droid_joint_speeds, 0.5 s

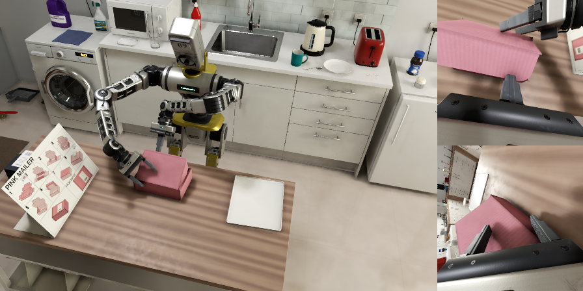R joints 90 32 -108 70 -29 48 -29, 553 -48 93, 4 80 -60, 62 -50 -61, 84. L joints 110 -1 -109 116 -118 83 121, 392 -58 124, 66 -2 -75, -3 -100 0, 0. Torso joints 434. Base. Camera 1682 557 1373, -73 -18 -65, -26 96 3

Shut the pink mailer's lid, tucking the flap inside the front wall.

[0.00, 0.00, 0.00, 0.00, 0.00, 0.00, 0.00, 0.24, -0.11, -0.04, -0.18, -0.13, -0.26, -0.07, 0.04, 1.00, 0.000, 0.000, 0.000, 0.000]
